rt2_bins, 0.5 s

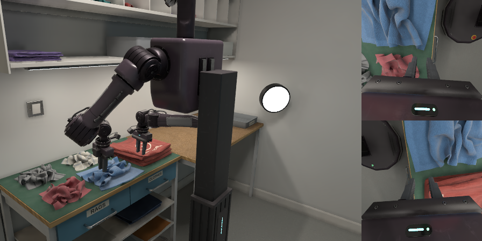R 410 -106 927, 10 1 -99, 99 2 10, 32. L 406 159 925, 10 -1 -99, -99 7 -10, 22. Base. Camera -584 894 1517, 56 -78 -28, -80 -59 3

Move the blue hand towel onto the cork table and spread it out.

0 135 125 86 128 146 142 180 120 129 81 130 146 94 238 128 128 128
